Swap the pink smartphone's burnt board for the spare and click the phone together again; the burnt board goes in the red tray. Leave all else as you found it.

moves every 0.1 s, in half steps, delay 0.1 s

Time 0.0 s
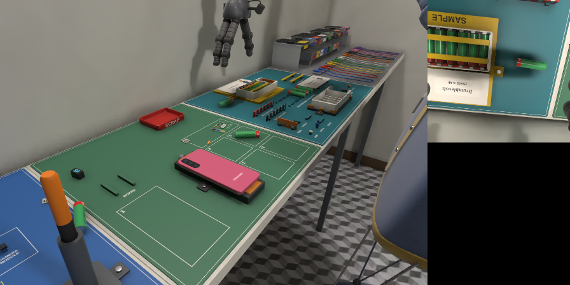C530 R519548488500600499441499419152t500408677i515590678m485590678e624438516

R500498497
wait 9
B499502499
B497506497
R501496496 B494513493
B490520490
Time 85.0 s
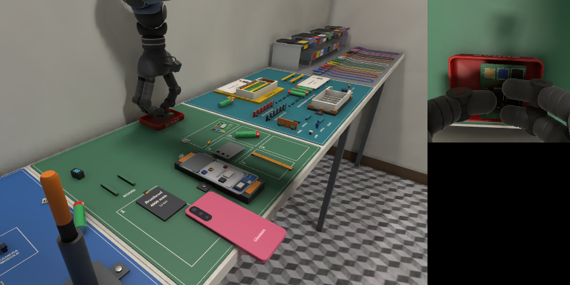C530 R462578440500600500437500422004t500486658i515513660m485513660e550475366

hold
hold
R496504502
R495510506500498500500
R495520503e487542510
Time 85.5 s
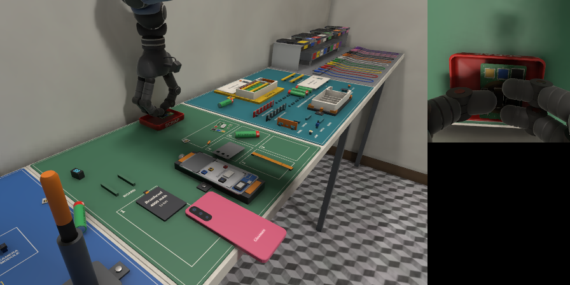C530 R462578440500600500437500422004t500486658i515513660m485513660e549476366

R498524499
R501522498
R501514498
hold
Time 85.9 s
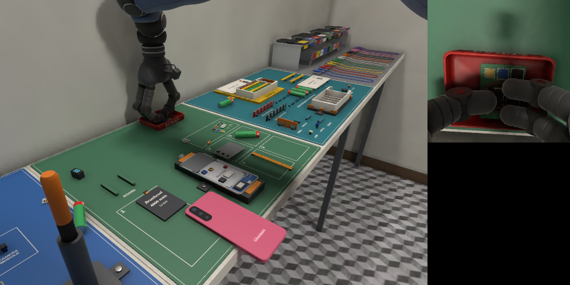C530 R461584441500600500438500422004t500486658i515513660m485513660e549480368

hold
Ri500498499m500498499
Rt500501500i500499500m500499500
Rt500499500i500501500m500501500
Rt500497500i500502500m500502500
Ri500503500m500503500
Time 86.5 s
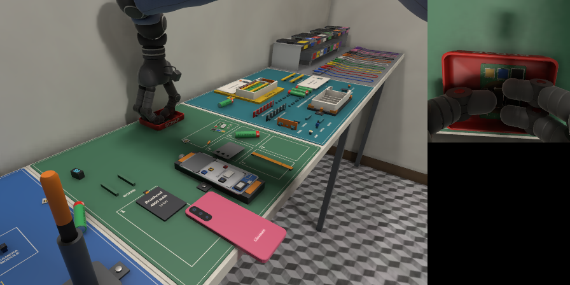C530 R461584441500600500438500422004t500486658i515513660m485513660e549481368

Ri500502500m500502500
hold
Rm500501500
hold
Ri500501500
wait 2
R500492497
R500484497m500501500
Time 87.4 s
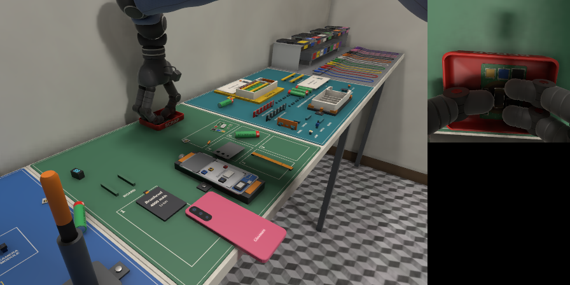C530 R461584441500600500438500422009t500483658i515515660m485515660e549481368

R500472497
R501464496500502500500
R507466495500506500500
R516474493500512500500
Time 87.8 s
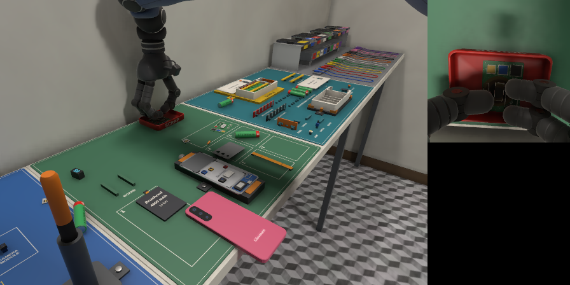C530 R461580441500600500438500422010t500483658i515516660m485516660e548479367

R535486490500526500500
R550492484500542500500
R572496480500560500500
R586498476500572500500
